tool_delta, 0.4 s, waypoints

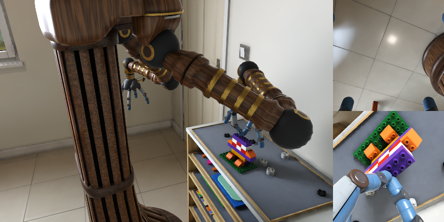R 315 608 1056, 0 100 0, 91 0 42, 0, tips 0 -6 177, 122 0 174, 0 7 178, -117 0 177. L -277 752 1807, 0 100 -1, 99 0 -11, 195, tips 0 110 179, 110 0 179, 0 -110 179, -110 0 179. Base. Camera 767, -2 42 91, 100 4 0

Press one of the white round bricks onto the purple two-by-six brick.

R483506483500500483549t500472501i524500483m500528501r471500482 L500500500 B500500500
